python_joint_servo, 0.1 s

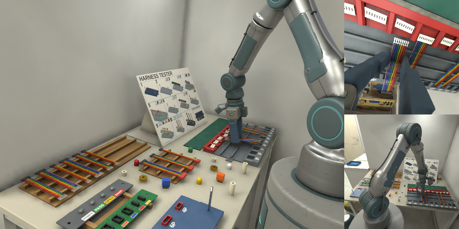R joints 42 34 117 -20 37 158, 328 -338 35, -22 -7 -97, -4 -100 9, 29. Torso joints 129. Base. Camera 165 756 466, 38 -87 -31, -90 -42 8
arm.servo_j([0.735, 0.596, 2.050, -0.349, 0.640, 2.757])
arm.gripper.move(0.029)
torso.move(0.129)
base.move(0.000, 0.000, 0.000)

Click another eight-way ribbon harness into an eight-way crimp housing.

arm.servo_j([0.724, 0.604, 2.043, -0.367, 0.647, 2.775])
arm.gripper.move(0.021)
